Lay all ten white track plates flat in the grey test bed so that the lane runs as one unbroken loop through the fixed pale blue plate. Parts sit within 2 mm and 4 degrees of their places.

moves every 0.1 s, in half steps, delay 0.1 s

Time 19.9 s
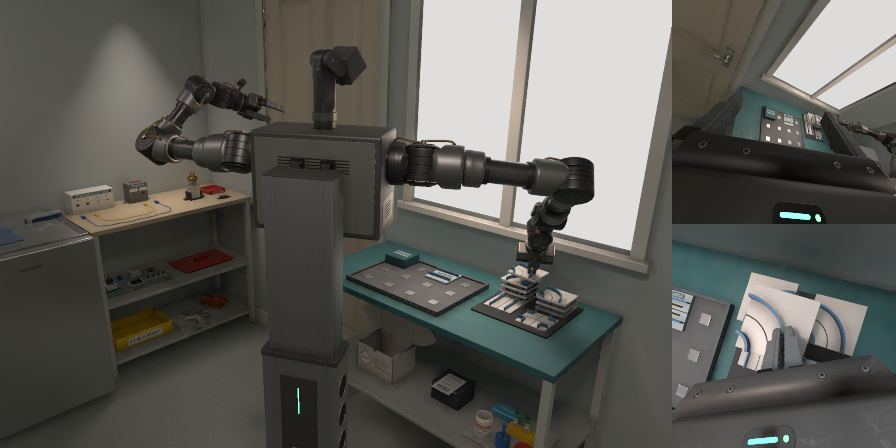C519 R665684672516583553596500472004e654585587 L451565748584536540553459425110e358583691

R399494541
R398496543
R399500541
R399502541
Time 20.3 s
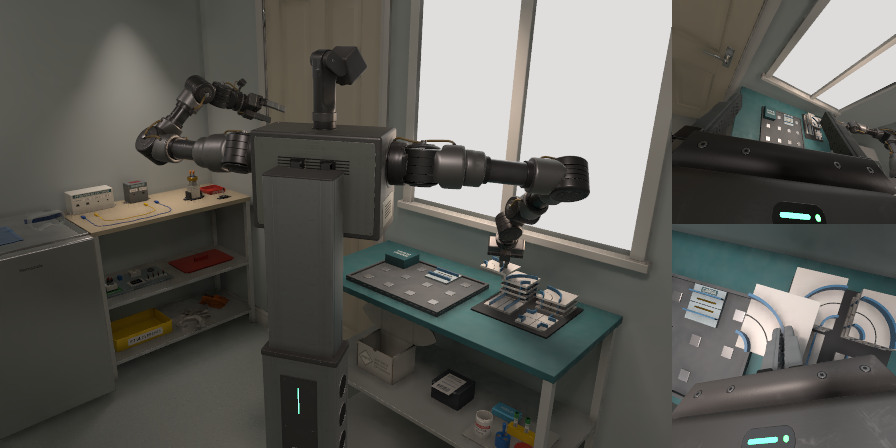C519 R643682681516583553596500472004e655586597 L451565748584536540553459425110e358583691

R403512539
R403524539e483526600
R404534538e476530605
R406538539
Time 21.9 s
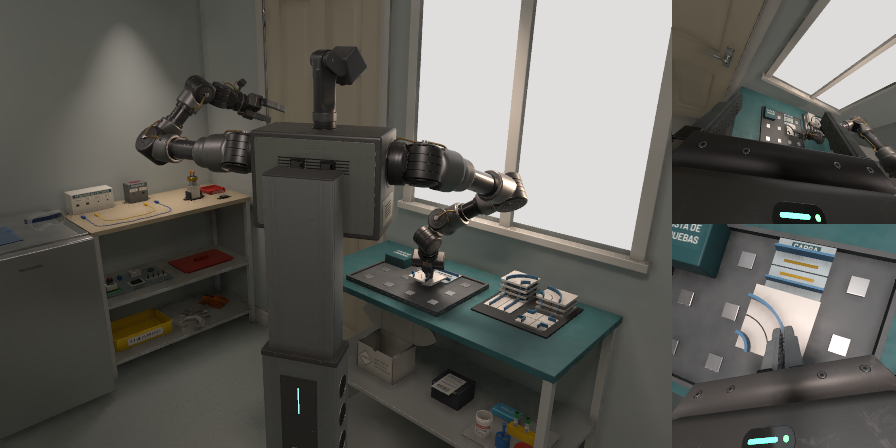C519 R588702704516583553596500472004e634610650 L451565748584536540553459425110e358583691

hold
hold
hold
R500504500498498496500
R500512500498498493500
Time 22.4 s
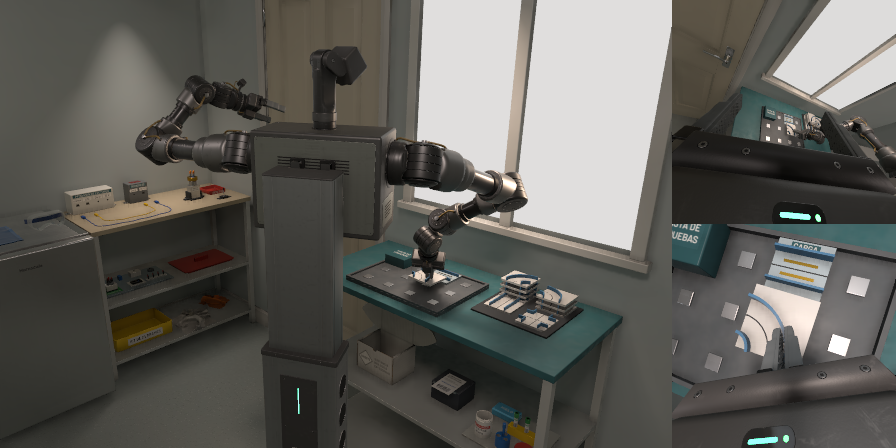C519 R588703704515583553596500472004e634610650 L451565748584536540553459425110e358583691

R499518502
R502524501500500497500
R500522500
R500520497
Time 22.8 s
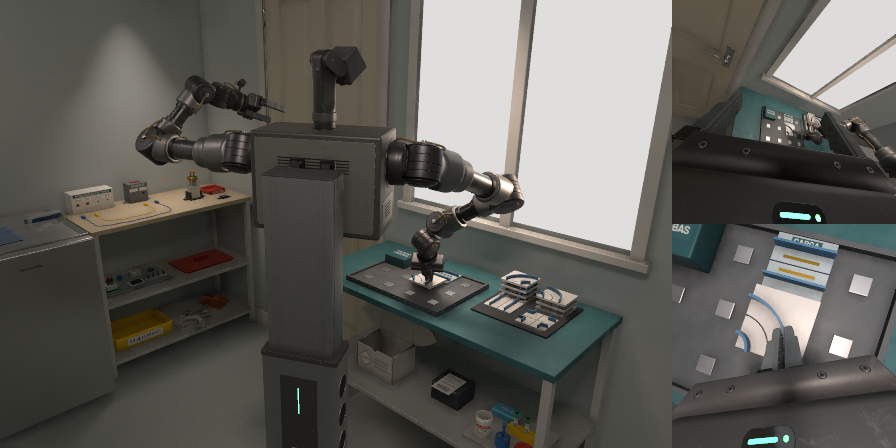C519 R588706704518583553596497472004e631612651 L451565748584536540553459425110e358583691

R501514498
R500510500
hold
hold
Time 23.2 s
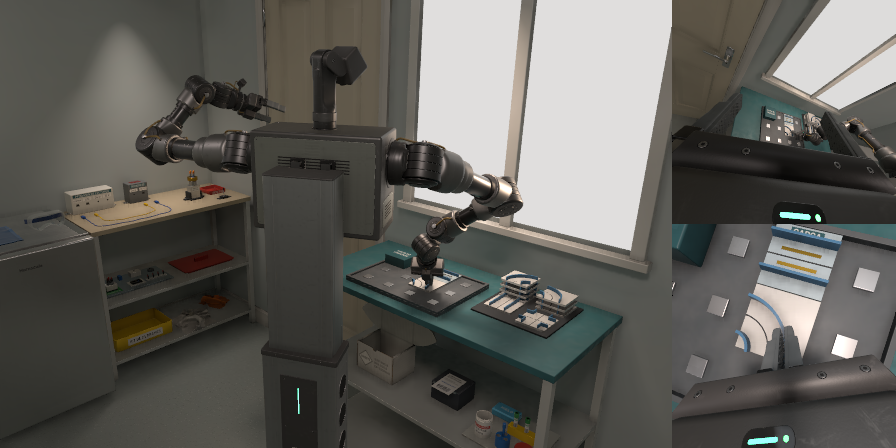C519 R588710704518583553596496473004e631613651 L451565748584536540553459425110e358583691

hold
R502504501499500502511
hold
hold
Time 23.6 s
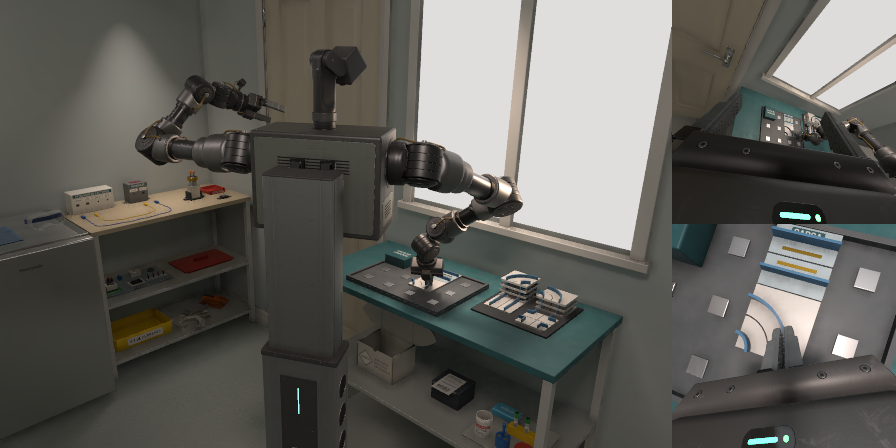C519 R588710704518583553596497473007e631614651 L451565748584536540553459425110e358583691

R500500500
R500498500
R503484500
R510464498500502500500
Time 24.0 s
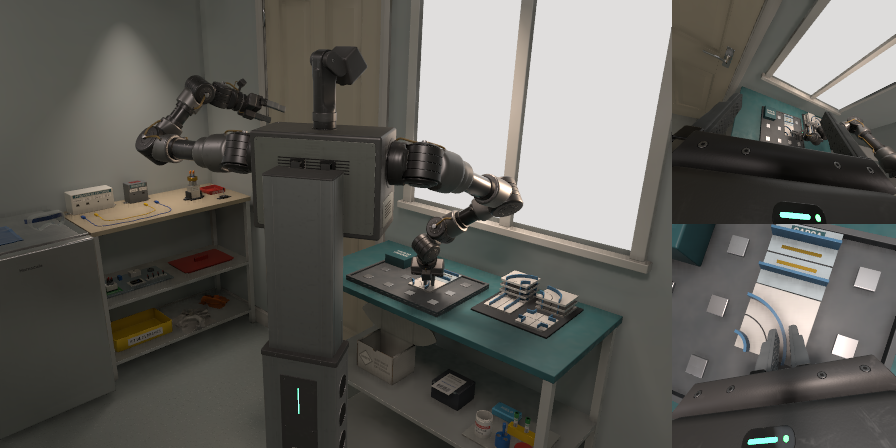C519 R588710704518583552596497473015e631613651 L451565748584536540553459425110e358583691

R532450493501510498500
R557448487502518501507
R582446485502526501500
R595450482502530501500e536458462
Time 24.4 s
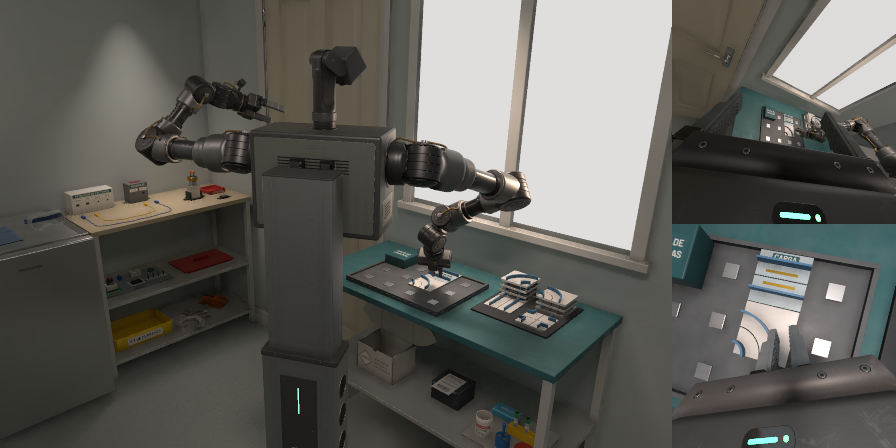C519 R597699702522583551593498464019e636608647 L451565748584536540552459425110e358583691

R602456480502532501500e533458460
R606460478501534498500e534462458
R607466477501534498500e530466457
R610472476503534500500
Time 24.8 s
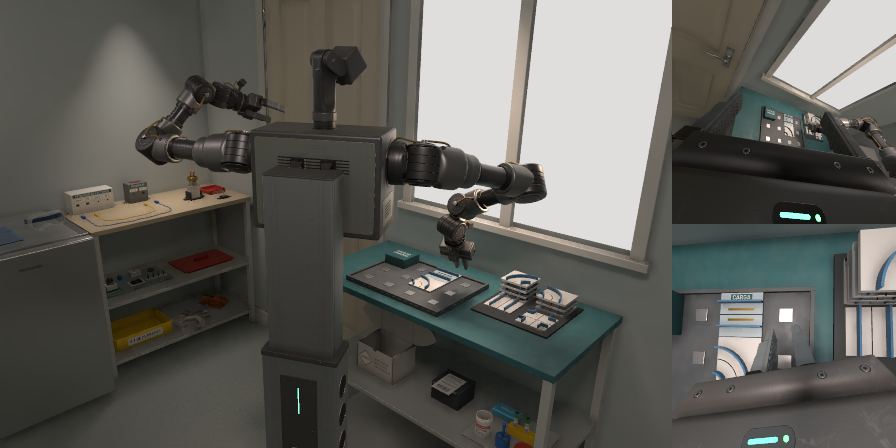C519 R618690698533582546582498443022e643600638 L451565748584536540553459425110e358583691

R613478476503536500500
R610486476502536501500
R603492478500532500500
R593498481501530498500
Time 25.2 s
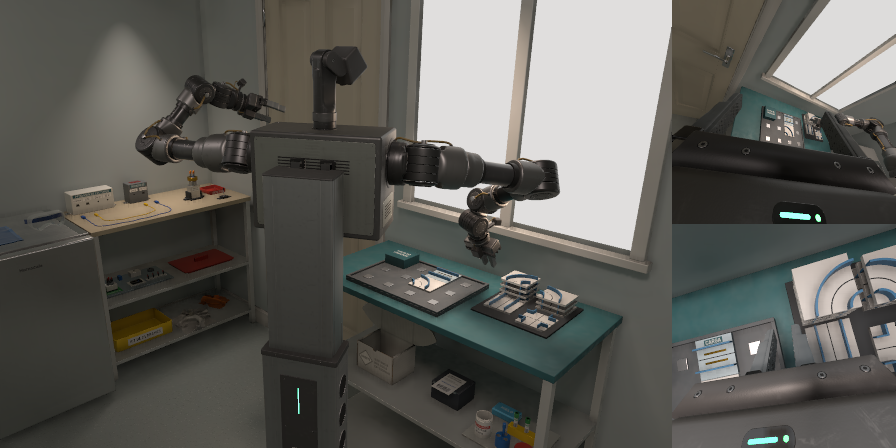C519 R642686693543582537565500424022e649595628 L451565748584536540553459425110e358583691

R570506485501522498500
R550512489501516498500e504498493
R529514493501510498500
R510514498
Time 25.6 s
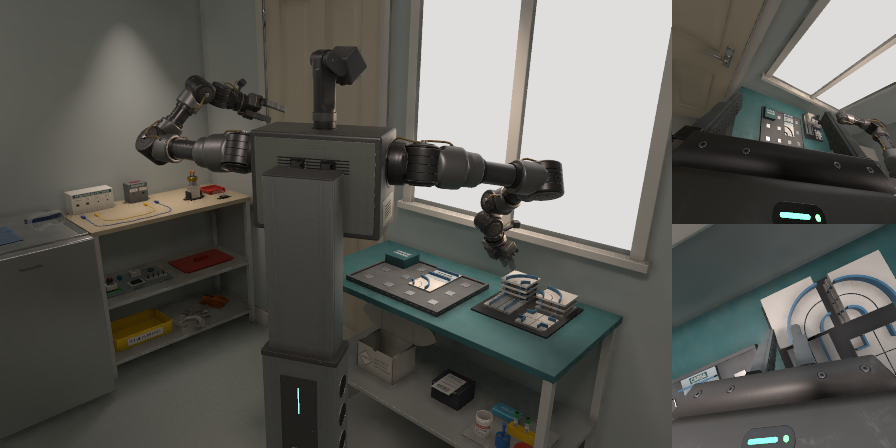C519 R656687690549581531553500415022e650594624 L451565748584536540553459425110e358583691

hold
hold
hold
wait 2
R500514500
